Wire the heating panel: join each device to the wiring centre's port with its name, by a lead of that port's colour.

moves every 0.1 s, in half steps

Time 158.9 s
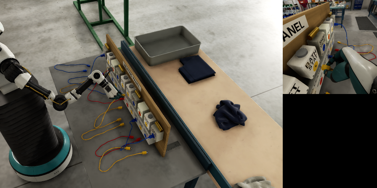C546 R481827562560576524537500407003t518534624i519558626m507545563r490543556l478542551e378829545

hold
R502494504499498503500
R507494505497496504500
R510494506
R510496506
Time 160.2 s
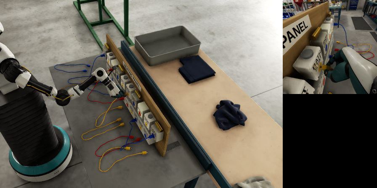C546 R485827564559578520532500405003t517534624i518558626m507545563r490543556l478542551e381826554

hold
hold
hold
hold
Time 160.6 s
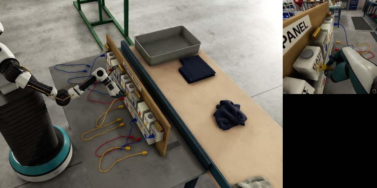C546 R485826564559578520532500405003t517534624i518558626m507545563r490543556l478542551e381826554

hold
hold
hold
hold
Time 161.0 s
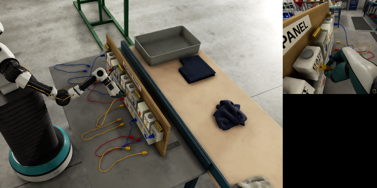C546 R485826564559578520532500405003t517534624i518558626m507545563r490543556l478542551e381826554

hold
R504496507501508497500t506527489i503472486
R509496511501514497500t507533484i505466481
R513498516500516500500t507535484i506465481
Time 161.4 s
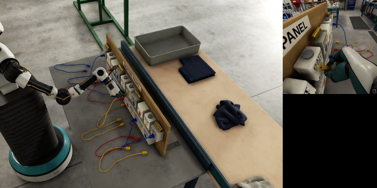C546 R485826565560578517528500404002t516534624i516558626m507545563r490543556l478542551e381826557

R516498516500514500500t507535483i507466481
R518500515500510500500t508535483
R519500514
R518502513t505534483i508464480
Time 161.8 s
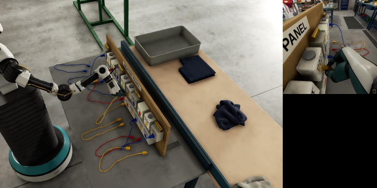C546 R486826566561579512520500402001t514535624i516559626m507545563r490543556l478542551e383823563

R518502513501500497500t505533484
hold
hold
R505502513
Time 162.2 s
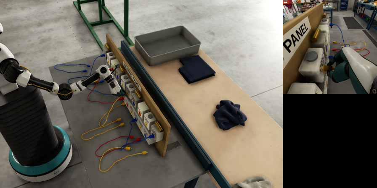C546 R488826566561578512519499402000t509537622i515559626m507545563r490543556l478542551e383822564

hold
hold
Rt511531486
hold
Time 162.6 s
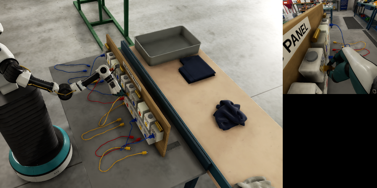C546 R488826566562578512519499402000t509537622i515560626m507545563r490543556l478542551e383822564

hold
hold
hold
hold
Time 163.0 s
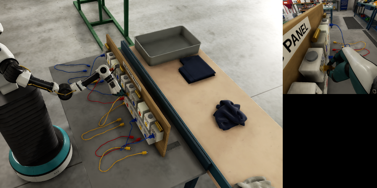C546 R488826566562578512519499402000t509538623i515560626m507545563r490543556l478542551e383822564

R504500507t507519493i504476490
R501496502t501503499i500496499
R501496497502496499500t499498500i497502500
R500496496500494500500t500496500i494504499
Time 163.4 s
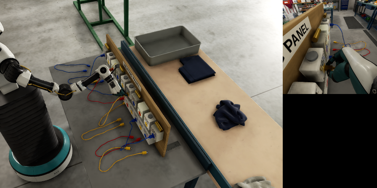C546 R488826566562578513520500402002t508537623i517562627m507545563r490543556l478542551e383822563

R497498495500492500500t502492500i498507499m500500502r500499501l500499501
R494494494500490500500t505489501i499508499r500497503
R488492491500488500500t505492501i499505499m500499507r500498506l501498505
R480490488500486500500t504496501i500501499m500500506r500499504l500499503
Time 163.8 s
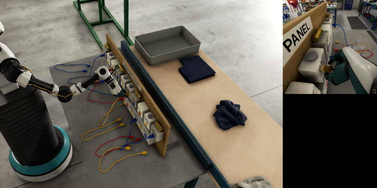C546 R488826565560578517526500404015t513526623i515569625m507544566r490540559l478541553e382824559

R471486484499488498500i500499500m500500506r500500503l501499506
R460482481501488497500m500500502r500500502
R444478481501486497500i500499500m500500502r500500502l501499504
R430478484501484497500m499500502r500500502l500500502
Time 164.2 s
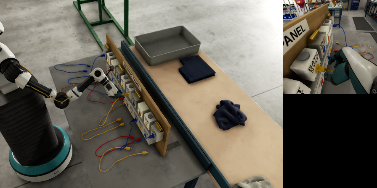C546 R481823562560577522535500406016t514525624i515569625m507544571r490540563l479539558e379827546

R425488516502486499500r500500502l500500501
R431510549502490499500m500500502r500500502
R455548555500494500500
R475584537500496500500m500500502
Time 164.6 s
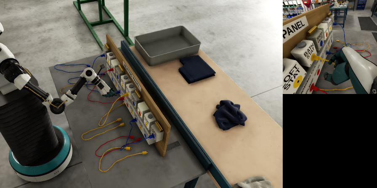C546 R468826568559576527542500409016t514525624i515568625m506544573r490540565l479539559e372834541

R489604513500496500500
R494610501
R495608498500496500500
R495604503
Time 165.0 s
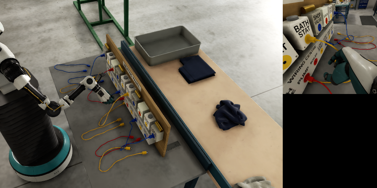C546 R467848569558576528544500410016t514525624i515568625m506544574r490540565l479539559e363841540

R501602511500496500500
R511594519500494500500
R519562531500486500500
R522528540500480500500
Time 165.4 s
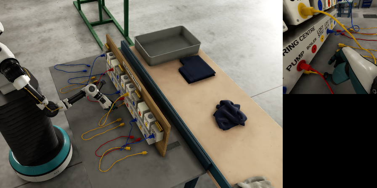C546 R468866573556577531548500412016t514525624i515568625m506544574r490540565l479539559e358845544

R519504538500482500500
R512498530500488500500
Rt501500501
R501494506502496499500
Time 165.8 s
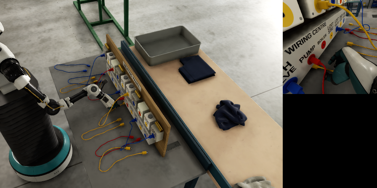C546 R471867579553577536556500417015t514526624i515568625m506544574r490540565l479539559e360845548

hold
Rt502500500
hold
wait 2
R499498498
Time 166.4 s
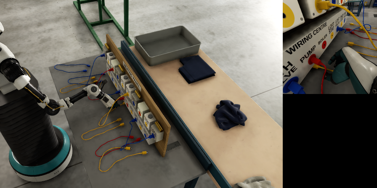C546 R472867579553576537557500418015t515526624i515568625m506544574r490540565l479539559e360845547

hold
hold
hold
R508496507500504496500
R517498514502508492500
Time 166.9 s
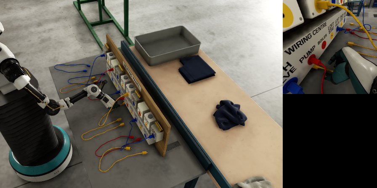C546 R472867579554576537557500418015t515526625i515568625m506544574r490540565l479539559e360844548

R525498520507512487500
R528500521508512486500t500499500
R527498520508510489500t500499500
R518498515505506493500
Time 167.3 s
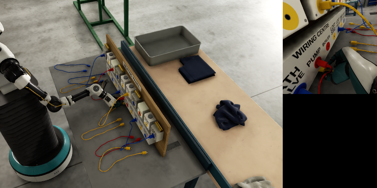C546 R478867582562570536550500414016t514525624i515568625m506544574r490540565l479539559e362844555

R509498509
hold
Rt502501500
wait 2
R499504498500498500500t501502500i500499500
